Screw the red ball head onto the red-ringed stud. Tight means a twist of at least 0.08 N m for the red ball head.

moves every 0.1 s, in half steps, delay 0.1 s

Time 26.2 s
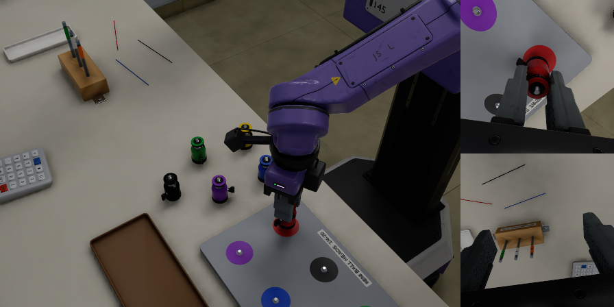C549 R453617474500600500554500416094e500593537 L517671368500600500544500590024e590579389

hold
hold
hold
L501502503
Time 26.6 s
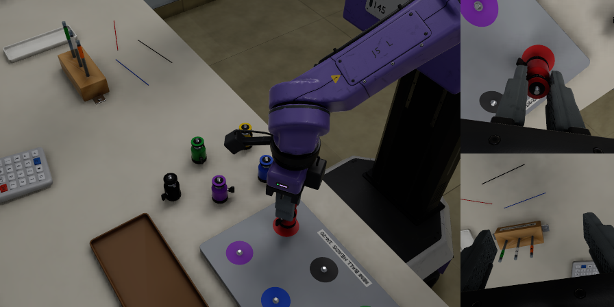C549 R453617474500600500554500416094e500593537 L517671368500600500540500592024e590578390

L501506503
L499512502e491500509
L499514502e487502511
L499514502e486502513
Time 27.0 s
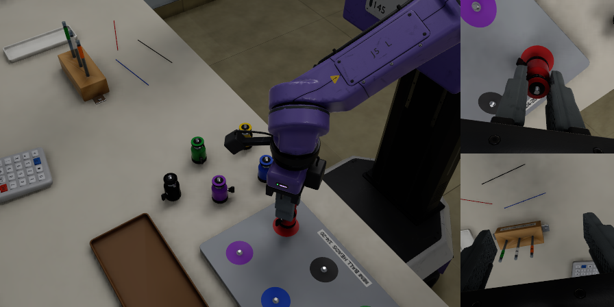C549 R453617474500600500554500416094e500593537 L517672368500600500541500591024e589578390

L499510502500506500500e492502507
L500506500500514500500
L502502501500540500500
L502500501500580500500
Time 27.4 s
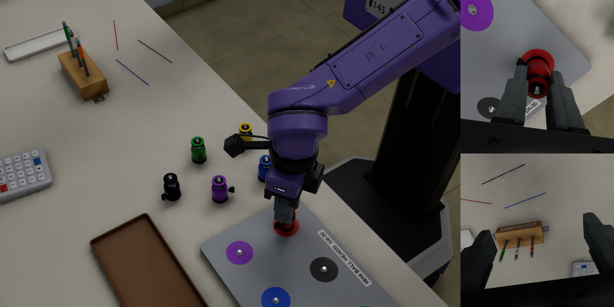C549 R453617474500600500554500416094e500593537 L517674369500600500543500590024e587579392

L502500501500614500500
L502500501500632500500e526522446
L502500501500636500500
L503500499500636500500
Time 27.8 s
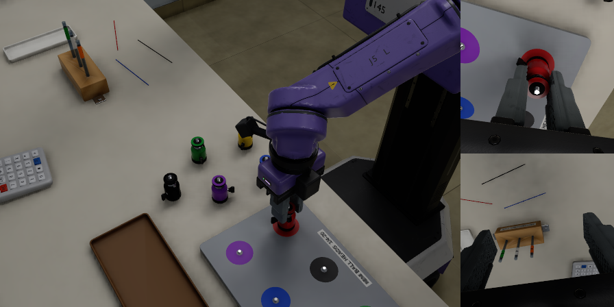C549 R453617474500600500554500416094e500593537 L517674369500600500585500552024e590581386

L503500499502636501500e525532448
L503500499502636501500
L503502499500638500500e521538450
L503502499500638500500
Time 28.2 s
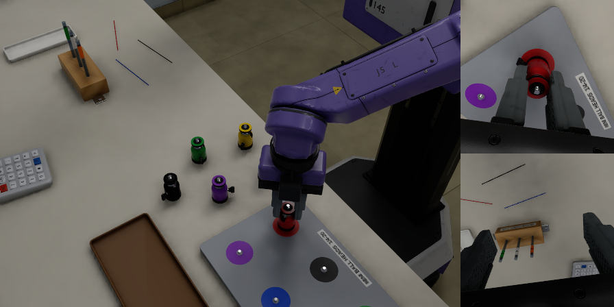C549 R453617474500600500554500416094e500593537 L518674369500600500596500473024e594586377

L501500498500638500500
L501500498500636500500e514542460
L501500498500636500500
L501500498500636500500
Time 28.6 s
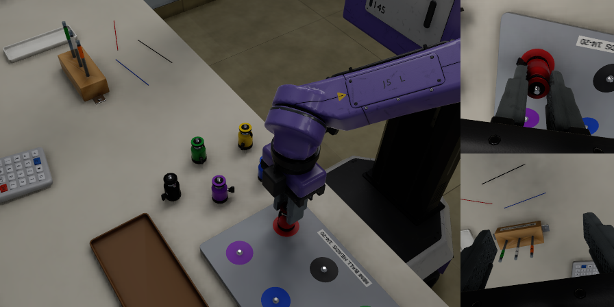C549 R453617474500600500554500416094e500593537 L518674369500600500546500411024e598592370

L501500498500638500500e509544471
L500500500500638500500
L500500500500638500500
L500502500500638500500e504540479
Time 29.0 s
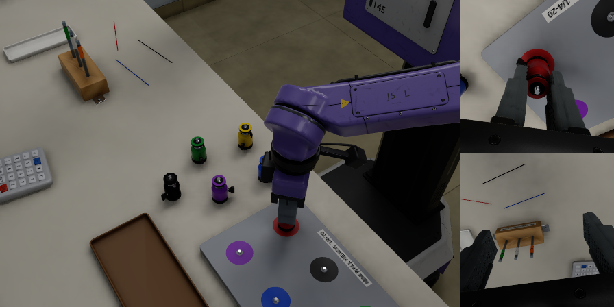C549 R453617474500600500554500416094e500593537 L518674368500600500466500406024e600599365

L500502500500638500500
L500502500500638500500
L500502500500636500500e503536486
L499502502500636500500
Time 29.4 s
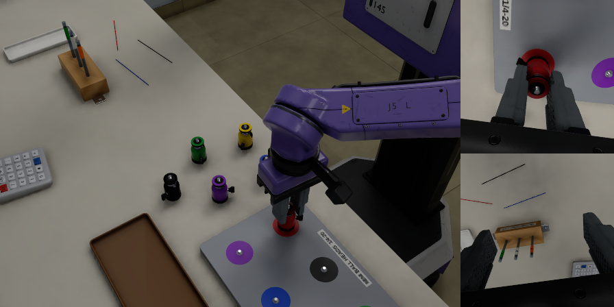C549 R453617474500600500554500416094e500593537 L518674368500600500408500462024e600605362

L499502502500638500500e502540488
L499500502500638500500
L499500502500638500500
L501500503500638500500e503534490
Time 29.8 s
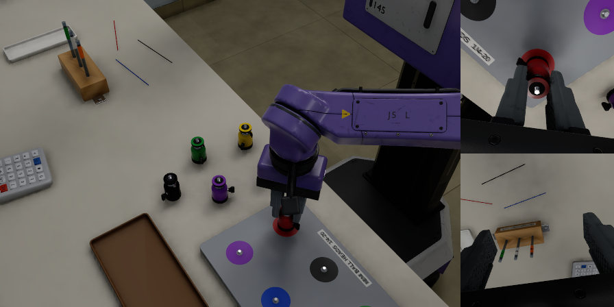C549 R453617474500600500554500416094e500593537 L517674368500600500409500542024e600612360

L501502503500638500500
L501502503500638500500
L502502501500612500500
L502500501500568500500
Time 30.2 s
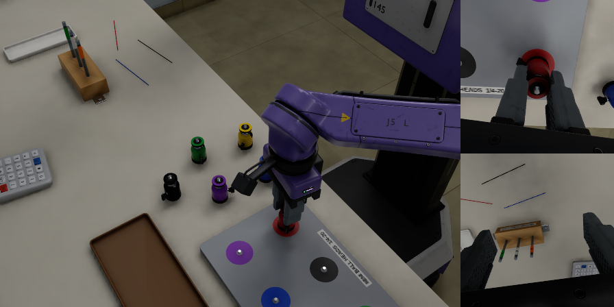C549 R453617474500600500554500416094e500593537 L517674368500600500469500595024e600617358

hold
hold
hold
hold
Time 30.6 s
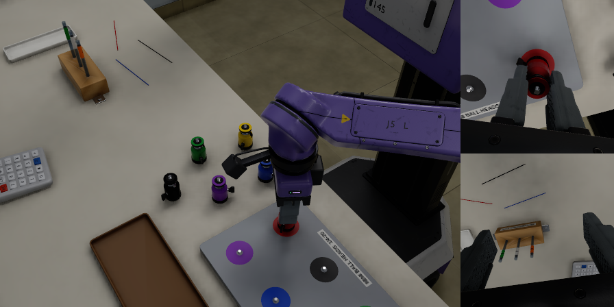C549 R453617474500600500554500416094e500593537 L517674368500600500498500600024e600618358

L502502501500500500512
hold
hold
hold
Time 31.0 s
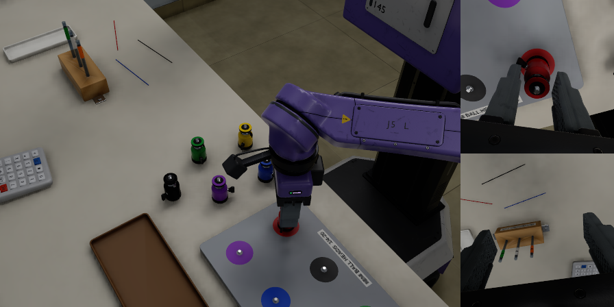C549 R453617474500600500554500416094e500593537 L517674369500600500498500600036e600619358

L500498500500476500500e500502500
L500498500500432500500
L500498500500394500500
L500498500500374500500e502472505
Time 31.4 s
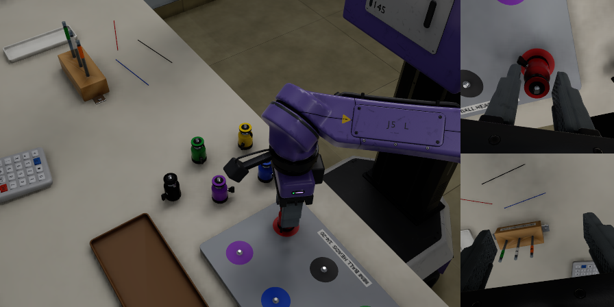C549 R453617474500600500554500416094e500593537 L517674368500600500484500599036e601618358

L500500500500368500500
L500500500500366500500
L500500500500364500500e501472507
L500498500500364500500
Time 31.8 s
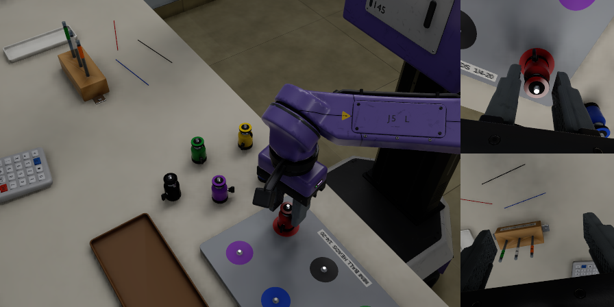C549 R453617474500600500554500416094e500593537 L517674369500600500420500560036e600613359

L502498501500364500500
L502498501500366500500
L502500501500366500500e498468512
L500500500500366500500
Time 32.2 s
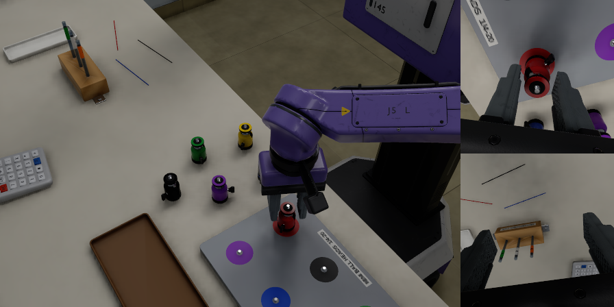C549 R453617474500600500554500416094e500593537 L517674369500600500401500483036e600607361

L500500500500366500500
L500498500500366500500e494464520
L500498500500364500500
L501498498501364498500
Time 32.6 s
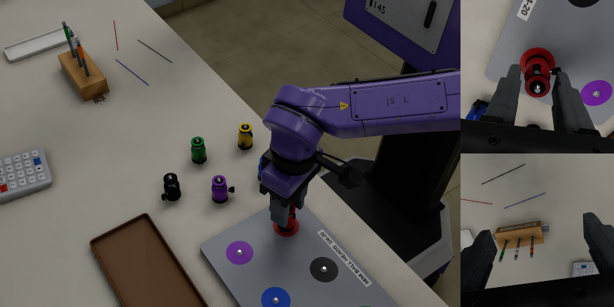C549 R453617474500600500554500416094e500593537 L517674369500600500444500417036e599601364

L501498498502364501500e492464523
L500498500502366501500
L500500500500366500500e491466527
L502500501500366500500
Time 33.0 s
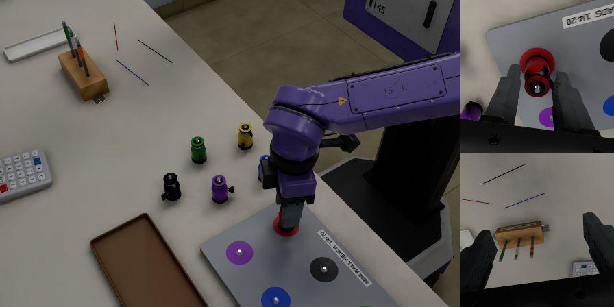C549 R453617474500600500554500416094e500593537 L517674368500600500522500402036e598595368

L500500500500390500500
L500498500500432500500
hold
hold
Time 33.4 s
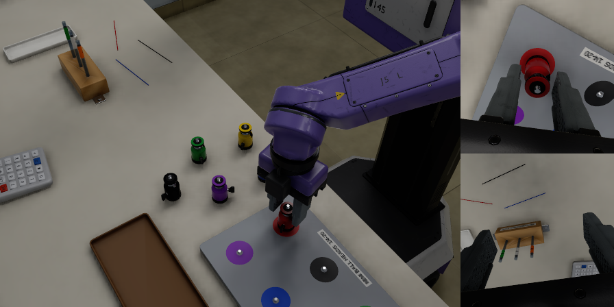C549 R453617474500600500554500416094e500593537 L517674369500600500577500437036e596589373

L501500498500500500483
hold
hold
hold
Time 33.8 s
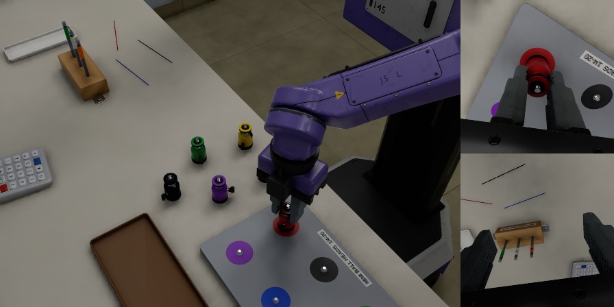C549 R453617474500600500554500416094e500593537 L517674368500600500579500439024e596589374

L500500500500526500500
L502500501500570500494e510524476
L502500501500610500500
L502500501500630500500
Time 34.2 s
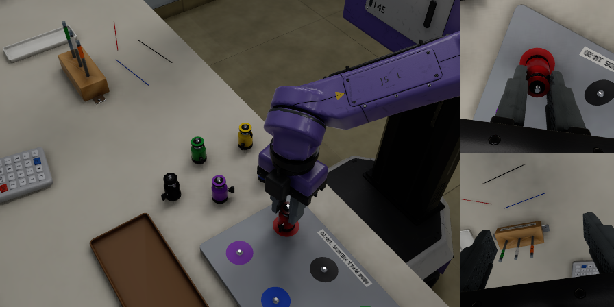C549 R453617474500600500554500416094e500593537 L517674368500600500569500428024e596590372

L502500501500638500500e513542466
L502500501500638500500
L500500500500638500500
L500500500500638500500e508542475
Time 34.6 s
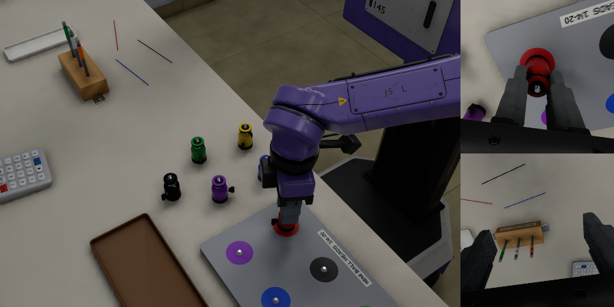C549 R453617474500600500554500416094e500593537 L517674368500600500497500400024e599597367

L500500500500640500500
L500500500500640500500
L502500501500640500500e506540480
L502500501500638500500
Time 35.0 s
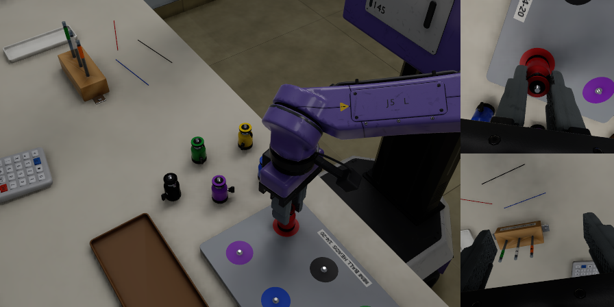C549 R453617474500600500554500416094e500593537 L517674368500600500424500435024e600603363

L502500501500640500500
L502500501502640501500
L502500501500640500500e505540487
L500500500500640500500
